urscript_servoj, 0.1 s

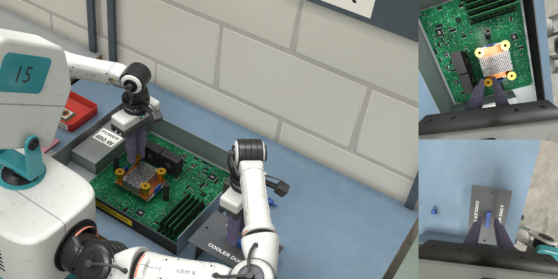R joints 134 71 -116 113 -72 100 -52, 378 -356 81, 0 0 -100, -100 -3 0, 35. L joints 105 14 -91 86 -76 94 -23, 453 17 54, 0 0 -100, -100 10 0, 23. Torso joints 217. Base. Camera -529 -819 1265, 64 40 -66, 58 -81 7
servoj([2.3438, 1.2469, -2.0323, 1.9690, -1.2524, 1.7404, -0.9047]) # right
rq_move(186) # right
servoj([1.8317, 0.2419, -1.5841, 1.5037, -1.3218, 1.6384, -0.3990]) # left
rq_move(209) # left
set_torso([0.217])
set_base([0.000, 0.000, 0.0000])

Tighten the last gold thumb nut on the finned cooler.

servoj([2.3456, 1.2464, -2.0312, 1.9681, -1.2508, 1.7426, -0.9048]) # right
servoj([1.8226, 0.2406, -1.5685, 1.5052, -1.3320, 1.6497, -0.8461]) # left
rq_move(255) # left
set_torso([0.216])
